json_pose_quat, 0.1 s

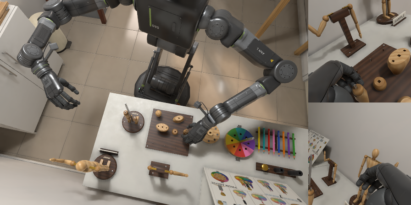R 535 -183 313, -6 56 -82, 68 62 38, 50, tips 15 14 125, 21 79 126, 4 80 125, -12 80 122, -27 82 109. L 409 297 59, -3 -34 -94, -100 9 0, 38, tips 15 -20 124, 21 -73 126, 4 -73 126, -13 -74 122, -28 -76 110. Base. Camera 645 222 1033, -30 -14 -94, -43 90 0
{"right": {"position": [0.535, -0.183, 0.313], "rotation": [0.134, -0.343, -0.891, -0.265], "gripper": 0.050, "thumb": [0.015, 0.014, 0.125], "index": [0.021, 0.079, 0.126], "middle": [0.004, 0.080, 0.125], "ring": [-0.012, 0.080, 0.122], "little": [-0.027, 0.082, 0.109]}, "left": {"position": [0.409, 0.297, 0.059], "rotation": [0.127, 0.665, -0.727, 0.118], "gripper": 0.038, "thumb": [0.015, -0.020, 0.124], "index": [0.021, -0.073, 0.126], "middle": [0.004, -0.073, 0.126], "ring": [-0.013, -0.074, 0.122], "little": [-0.028, -0.076, 0.110]}, "base": [0.000, 0.000, 0.000]}

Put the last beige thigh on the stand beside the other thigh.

{"right": {"position": [0.535, -0.183, 0.314], "middle": [0.004, 0.080, 0.126]}, "left": {"position": [0.409, 0.298, 0.059], "gripper": 0.022, "thumb": [0.015, -0.030, 0.124], "index": [0.021, -0.067, 0.126], "middle": [0.004, -0.065, 0.126], "ring": [-0.013, -0.066, 0.122], "little": [-0.028, -0.067, 0.110]}}
